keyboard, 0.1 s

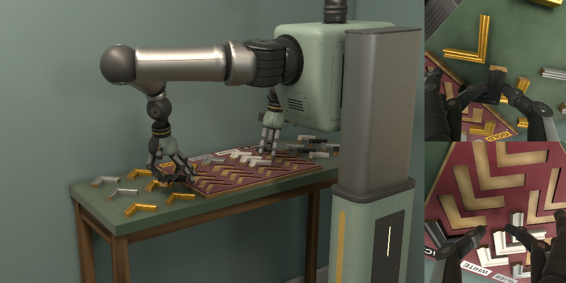R 207 577 1890, -12 99 -2, -23 -5 -97, 29, tips 0 -24 145, 23 93 136, 0 23 147, -23 96 134. L -153 578 1605, 4 99 14, -99 3 12, 20, tips 0 20 144, 23 -87 141, 0 -18 146, -23 -89 140. Base. Camera 636, 0 28 96, 100 1 0

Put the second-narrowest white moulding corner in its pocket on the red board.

R> d10 w15 L> d15 w14 x14 index 0 1 0 ring 0 2 1
